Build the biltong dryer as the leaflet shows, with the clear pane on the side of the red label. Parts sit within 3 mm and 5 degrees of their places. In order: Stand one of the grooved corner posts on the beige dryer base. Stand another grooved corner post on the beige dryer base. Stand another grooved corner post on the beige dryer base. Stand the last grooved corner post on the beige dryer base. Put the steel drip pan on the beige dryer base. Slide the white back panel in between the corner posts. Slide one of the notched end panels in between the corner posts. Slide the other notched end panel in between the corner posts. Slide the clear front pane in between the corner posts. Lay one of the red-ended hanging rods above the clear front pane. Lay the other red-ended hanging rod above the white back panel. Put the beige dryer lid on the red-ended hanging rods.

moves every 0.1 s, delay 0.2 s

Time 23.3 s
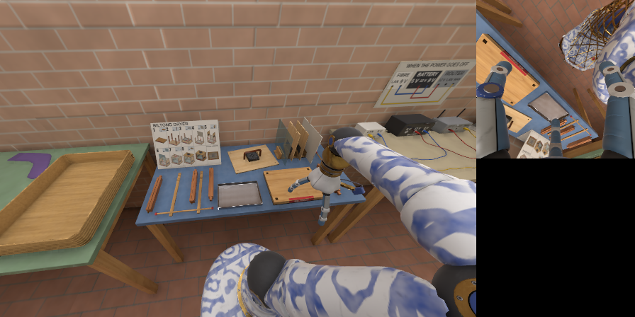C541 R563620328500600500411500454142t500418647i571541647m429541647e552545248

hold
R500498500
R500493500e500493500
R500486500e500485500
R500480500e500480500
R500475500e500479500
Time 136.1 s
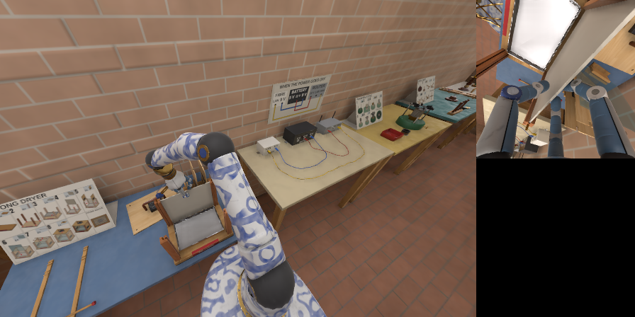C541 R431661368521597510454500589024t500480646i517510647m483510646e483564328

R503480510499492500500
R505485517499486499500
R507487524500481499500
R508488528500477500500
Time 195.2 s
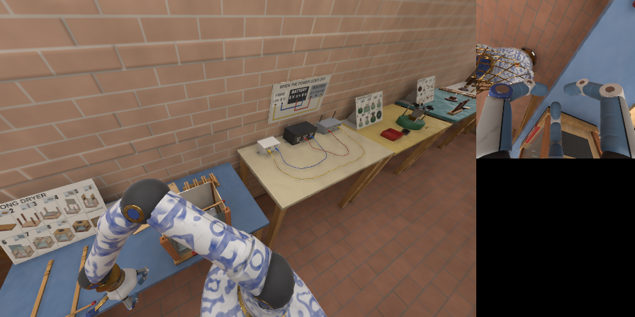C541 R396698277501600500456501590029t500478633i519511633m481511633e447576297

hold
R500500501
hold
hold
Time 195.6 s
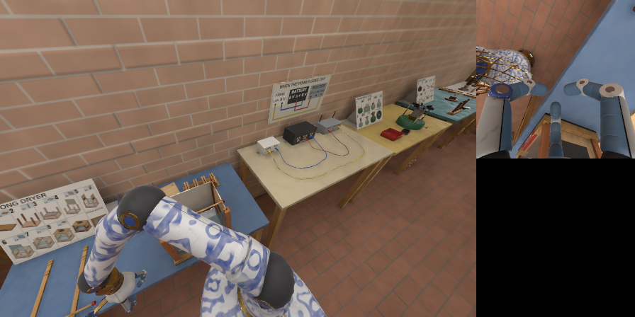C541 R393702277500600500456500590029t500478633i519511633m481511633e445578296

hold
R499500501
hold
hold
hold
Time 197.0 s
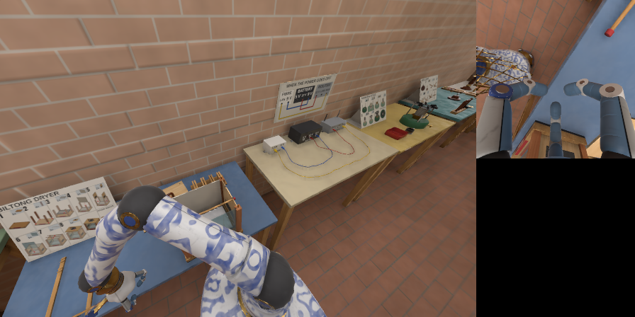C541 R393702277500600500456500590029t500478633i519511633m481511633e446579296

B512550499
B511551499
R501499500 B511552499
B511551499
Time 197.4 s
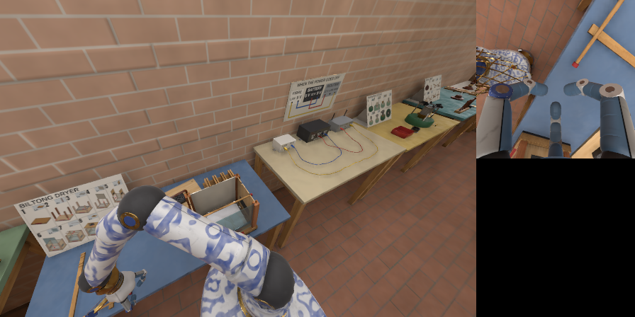C541 R393702277500600500456500590029t500478633i519511633m481511633e447579297

B511549499
B511546499
B510542500
B508537500
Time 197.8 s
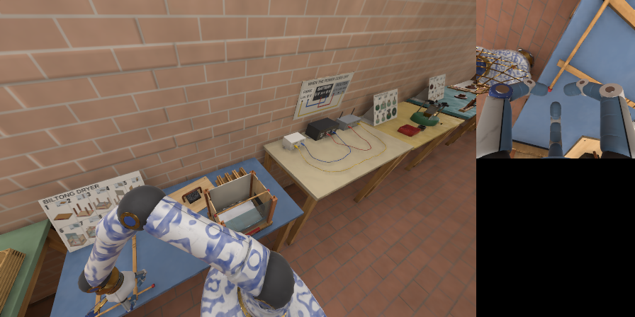C541 R393702277500600500456500590029t500478633i519511633m481511633e447578297

B507532499
B505526499
B504519500
B503511500
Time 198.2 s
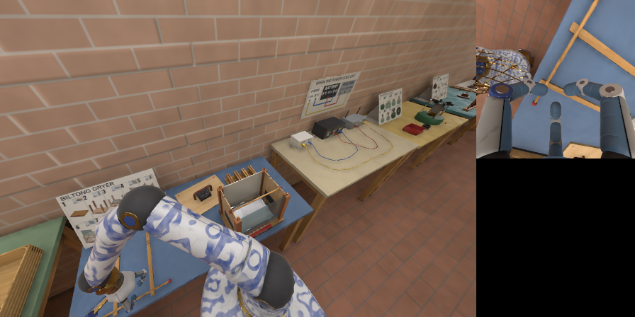C541 R393702277500600500456500590029t500478633i519511633m481511633e446579296

hold
hold
hold
hold
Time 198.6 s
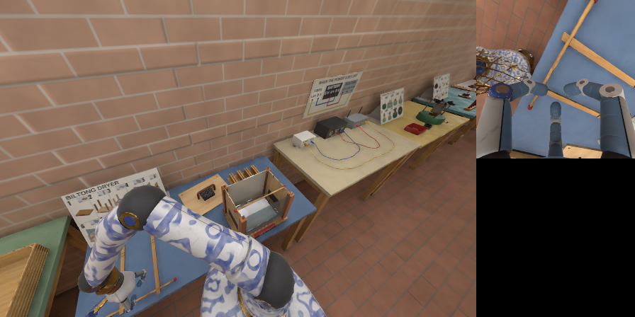C541 R393702277500600500456500590029t500478633i519511633m481511633e445579296

hold
R500501500
R499510498
R498519497
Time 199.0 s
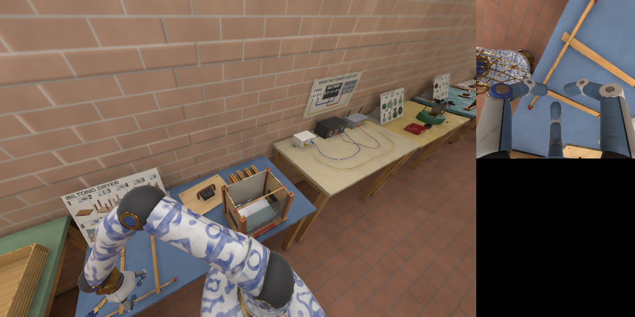C541 R393702277500600500456500590029t500478633i519511633m481511633e445579296

R497522497
R497519497
R499511498
hold
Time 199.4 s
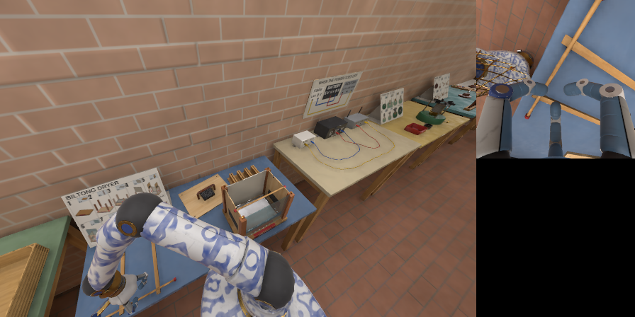C541 R392710276500600500455500590029t500478633i519511633m481511633e442584295

R500500500
R500500500
hold
hold
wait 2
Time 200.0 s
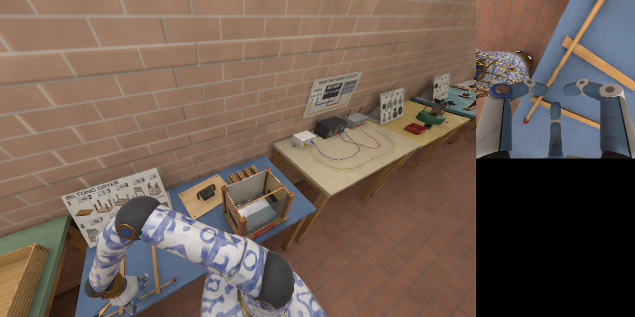C541 R392712276500600500456500590029t500478633i519511633m481511633e440586294

hold
R500499499
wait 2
R500500500
hold
R500504499499500500500
R500511497499499500500
R500515497
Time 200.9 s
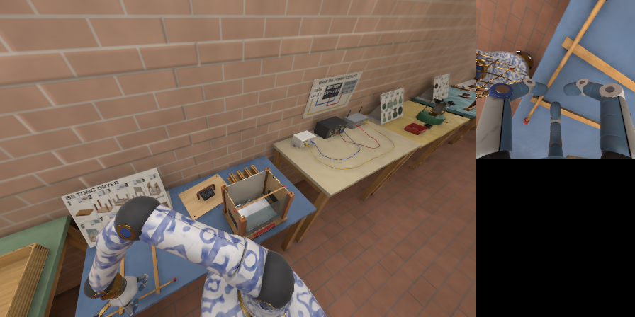C541 R391712275500600500456500590029t500478633i519511633m481511633e440586294

R500515498
R500514500
R501514500
R500510500
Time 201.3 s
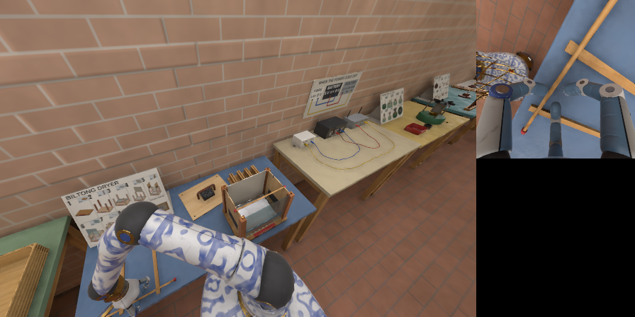C541 R391718274500600499455501589029t500478633i519511633m481511633e438590293

hold
hold
Rt500503500i497498500m503498500
Rt500506500i495497500m505497500
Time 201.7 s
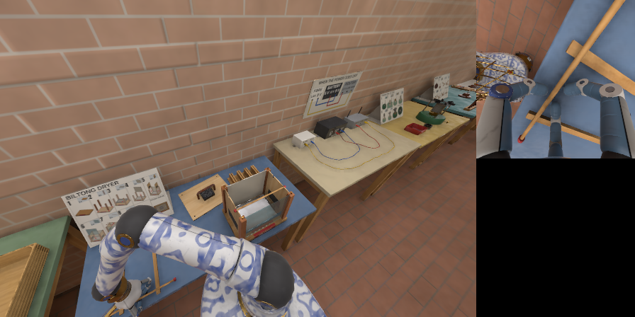C541 R392722274500600499455501589029t500478633i519511633m481511633e437594293

hold
Rt500504500i495497500m505497500
Rt500504500i495497500m505497500
Rt500504500i495497500m505497500
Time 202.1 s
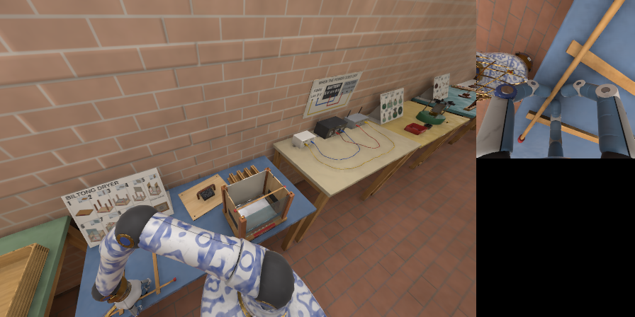C541 R391722274500600499455500589018t500484633i515509633m485509633e437594293

Rt500502499i495497499m505497499
Rt500499499i495497499m505497499
Ri495496499m505497499
Ri495497499m505497499
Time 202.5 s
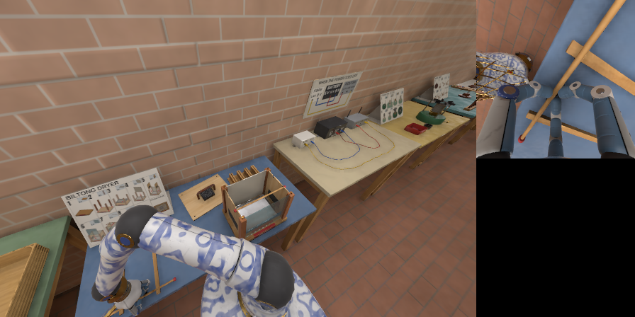C541 R391722274500600499455500589009t500486633i510506633m490506633e437594293

Ri498498499m503498499
Rt500503498i498498497m502498497
Rt500506497i495497495m505497495
Rt500507496i493496494m507496494
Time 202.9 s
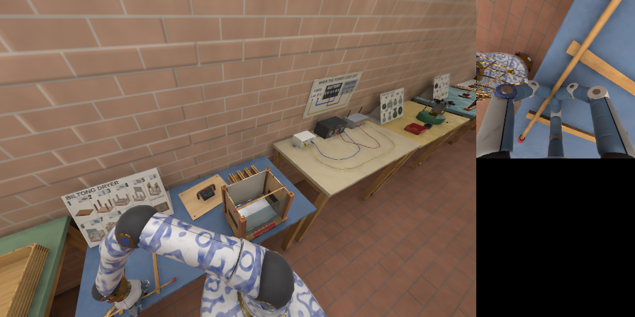C541 R391722274500600499455500589006t500484633i507504633m493505633e437594293

hold
hold
R500490500
R500480500
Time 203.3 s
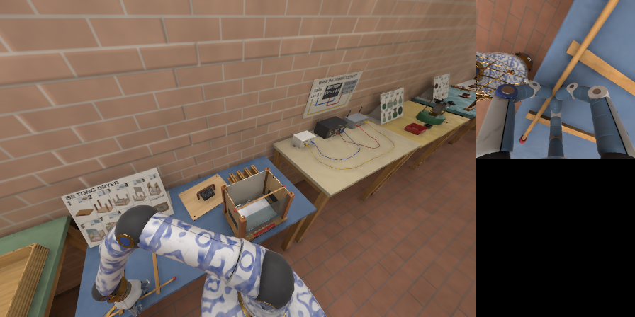C541 R391722274500600499455500589004t500486632i507504632m493505632e437594293

R501477500
R501480500
R500488501
hold
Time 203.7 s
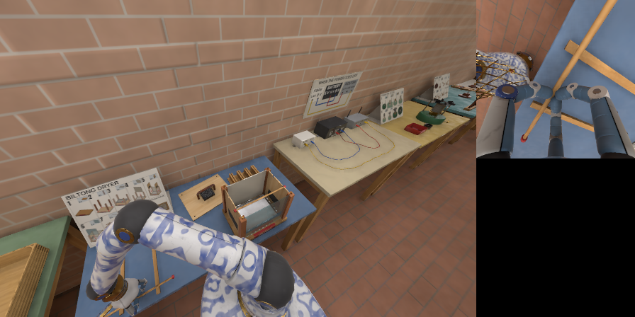C541 R391714274500600500455500589004t500486632i507504632m493505632e439588293

hold
hold
R508492507e506492509
R518482515
R529473523
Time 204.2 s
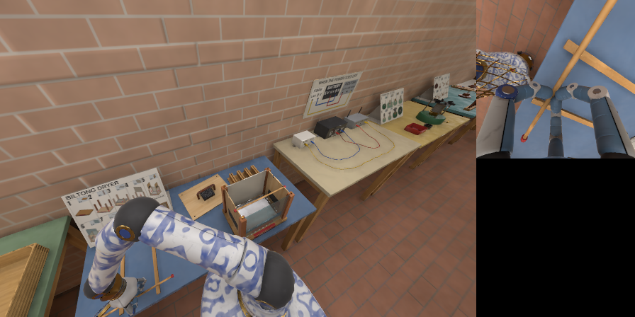C541 R392712274500600499455500589004t500486632i507504632m493505632e440586293

R535467528
R539463532500501499500
R541462534
R541463533
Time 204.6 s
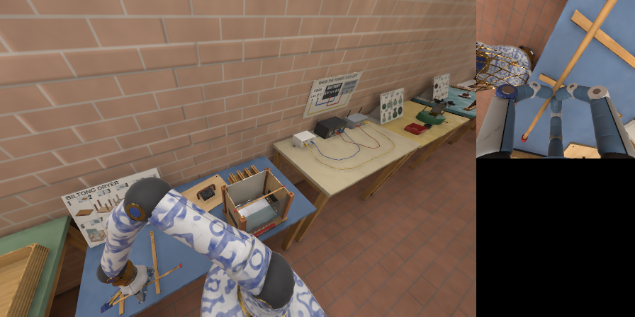C541 R403701284499600500455500589004t500486632i507504632m493505632e450573300

R541462533e549468518
R540462533499500498500e551471515
R541463534e552472507
R540463533e551474499
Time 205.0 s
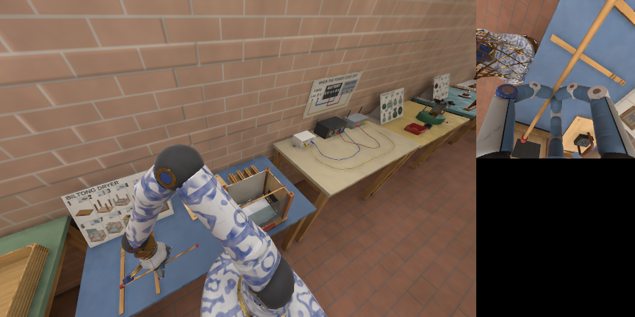C541 R421684298499600500455500589004t500486632i507504632m493505632e470556307

R540462533500501498500e551476492
R541464534
R542466535
R544472537
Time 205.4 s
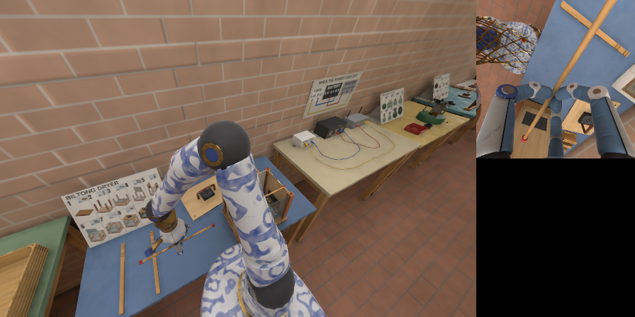C541 R439667313500600500456500590004t500486632i507504632m493505632e493544306

R546481538499501499500
R547489541
R548495542
R548498542
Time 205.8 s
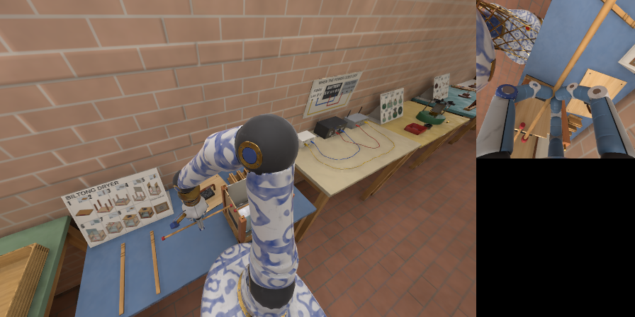C541 R458655329500600499456501590004t500486632i507504632m493505632e509537297

R549499543
R549500543e520505515
R549500542e522507518
R549500543
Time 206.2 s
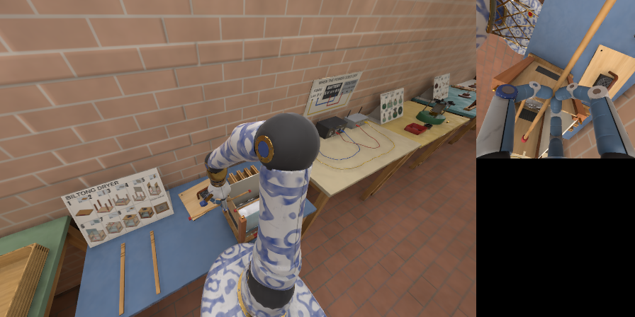C541 R480654348500600499456501590004t500486632i507504632m493505632e516537299

R548500542
R546500540
R541501536501501499500
R527507524
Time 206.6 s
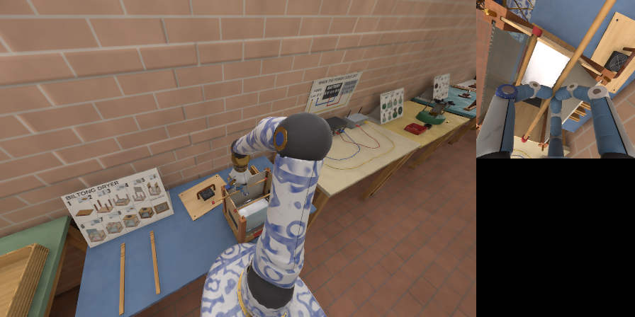C541 R501654366500600499456501590004t500486632i507504632m493505632e526541307

R512513512
R504509505
hold
R500500500
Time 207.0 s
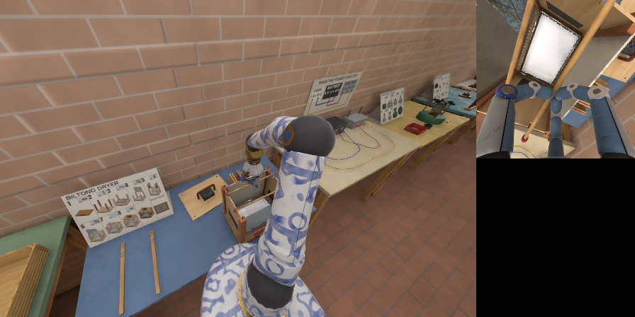C541 R514657377500600499457501590004t500486632i507504632m493505632e532546314

hold
R500500500
hold
hold
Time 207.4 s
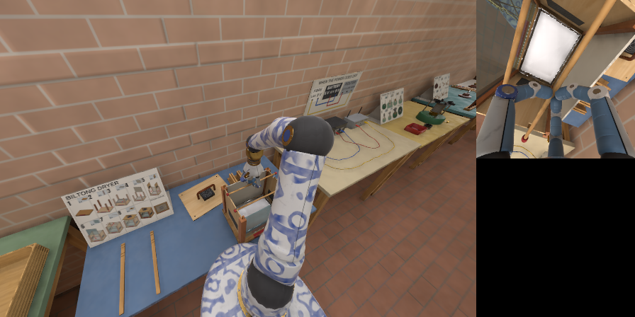C541 R514658377501600499457501590004t500486632i507504632m493505632e532546314

hold
R499503500
R498506501
R499505501
hold
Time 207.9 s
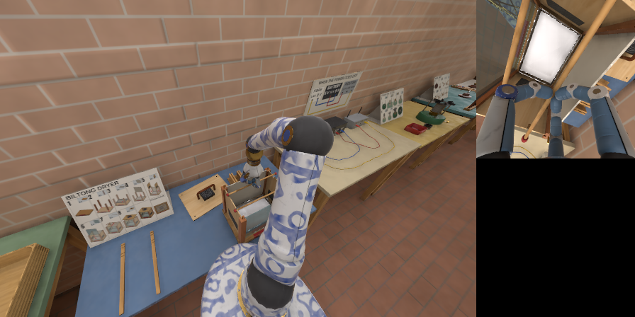C541 R514659377501600499457501590004t500486632i507504632m493505632e531547315

R500502500501500500500
R500505500
R500506500
R500506500
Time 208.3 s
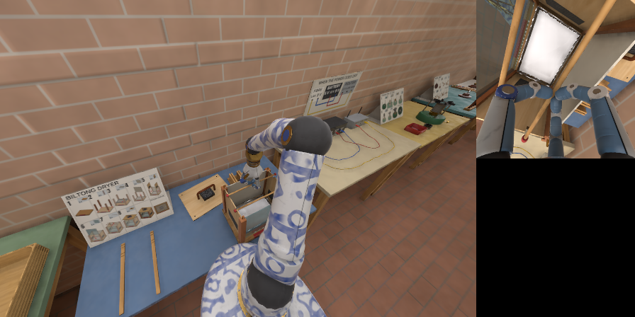C541 R514660377501600500457500590004t500486632i507504632m493505632e532547316

R500505499
R500505499
Rt500505498m506495495
hold
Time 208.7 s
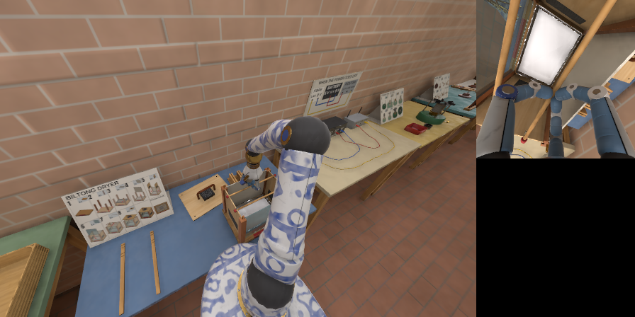C541 R514663377501600500457500590003t500486632i506504632m494505632e532548317

hold
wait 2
R500501500
R500502500t500503498i495497496m504496496
Rt500501499i498499499m502499499
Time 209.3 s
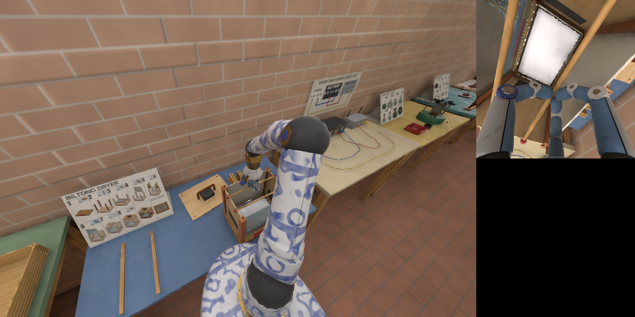C541 R514663377501600500457500590003t500486632i506504632m494505632e532548317

Rt500499500i501500500m499500500
R500500500t500499500i501501500m499501500
Rt500498500i502501500m498501500
Rt500498500i502501500m498501500
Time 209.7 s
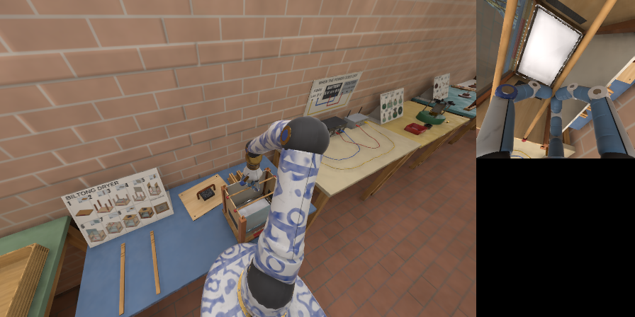C541 R514664377501600500457500590005t500485632i507505633m493505632e532549317

Rt500494500i506503500m494503500
Rt500492500i510506500m489505500
Rt500495500i509505500
Rt500499500
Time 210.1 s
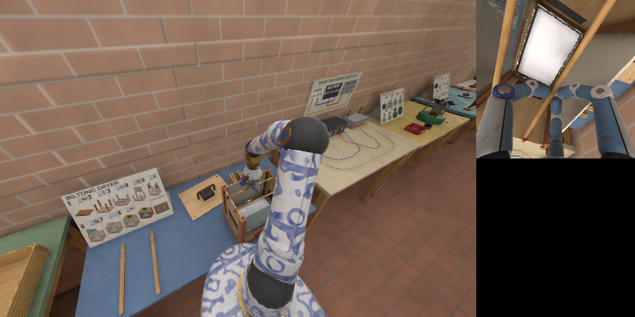C541 R514664377501600500457500590014t500481632i511507632m489507632e532549317

hold
hold
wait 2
R500491500
R500481500e502495491
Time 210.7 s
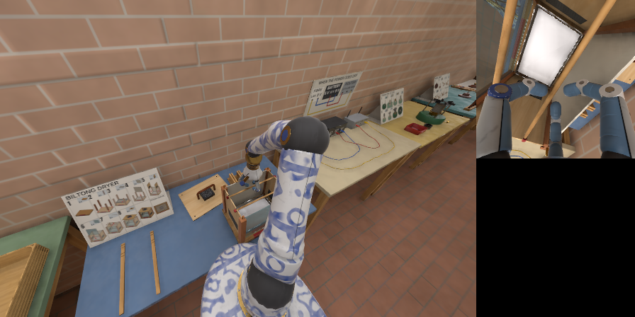C541 R514664377501600500457500590028t500478632i519511633m481511632e532549317

R498478501
R494479504t500498500i502501500m498501500
R482485510500499500500
R469494516499498500500i502501500
